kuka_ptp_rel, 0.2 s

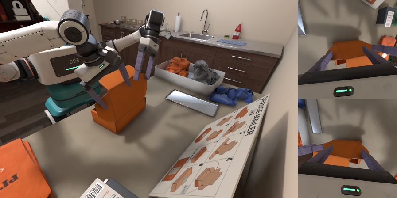R joints 117 18 -94 65 -51 89 -128, 508 -12 208, -6 39 -92, -3 -92 -39, 118. L joints 122 46 -96 88 -54 88 -115, 479 164 208, 6 -39 -92, 30 -87 39, 126. Torso joints 206. Base. Camera 891 -269 495, -53 63 -57, 75 66 2

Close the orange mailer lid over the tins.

R: PTP_REL {A1 -1.10, A2 3.88, A3 -0.45, A4 4.52, A5 3.40, A6 -5.59, A7 4.90}
R: GRIP(105.3)
L: PTP_REL {A1 -1.62, A2 4.20, A3 0.61, A4 3.67, A5 2.02, A6 -5.42, A7 4.58}
L: GRIP(104.8)
